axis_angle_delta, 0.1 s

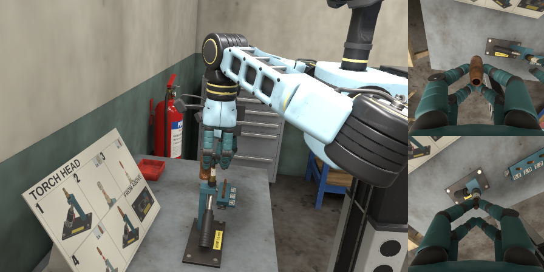R 378 39 233, 0 0 -100, -58 -81 0, 3, tips 19 -9 130, 19 10 131, -19 5 130, -19 -4 130. L 401 237 325, 1 0 -100, 0 -100 0, 16, tips 19 17 130, 19 -15 130, -19 -5 130, -19 5 130. Base. Camera 435 858 602, -1 -94 -34, -100 -1 7

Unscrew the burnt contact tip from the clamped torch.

right position: -0.1 -0.2 0.0; rotation: -0.03 0.01 1.00 3.6; gripper: 0.0; thumb: 0.0 3.0 -2.0; index: 0.0 -4.2 -3.5; middle: 0.0 -3.8 -3.5; ring: 0.0 3.8 -3.6
left position: 0.0 0.0 0.0; gripper: 0.1; thumb: 0.0 -2.7 -1.3; index: 0.1 4.4 -3.6; middle: 0.0 4.0 -3.7; ring: 0.0 -4.0 -3.7
base: 0.0 0.0 0.0
